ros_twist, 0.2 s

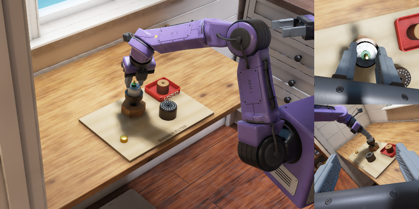R 447 -104 289, 35 93 -10, 89 -36 -26, 94. L 576 360 130, 40 -7 -91, -16 -99 0, 33. Base. Camera -666 1014 1095, 69 -41 -60, -48 -88 5

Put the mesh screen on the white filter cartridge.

right_twist: {linear: {x: 0.000, y: 0.000, z: 0.000}, angular: {x: 0.00, y: 0.00, z: 0.00}}
right_gripper: {position: 0.094}
left_twist: {linear: {x: 0.001, y: -0.001, z: 0.009}, angular: {x: 0.00, y: 0.00, z: 0.00}}
left_gripper: {position: 0.033}
cmd_vel: {linear: {x: 0.000, y: 0.000}, angular: {z: 0.00}}
